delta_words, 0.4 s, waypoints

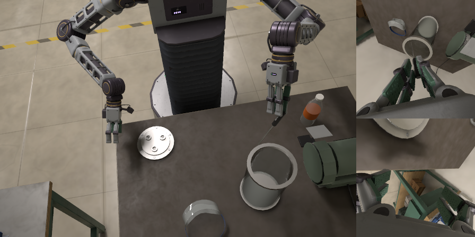R -388 1163 614, -12 75 -65, 12 -64 -76, 112. L 245 832 520, -5 78 -62, 71 46 52, 15. Camera 1294, -8 86 51, 100 9 0

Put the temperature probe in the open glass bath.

R right 0 tipaway 0 L left 2 up 7 near 80 tipaway 2 cw 12 tipright 14 close 15
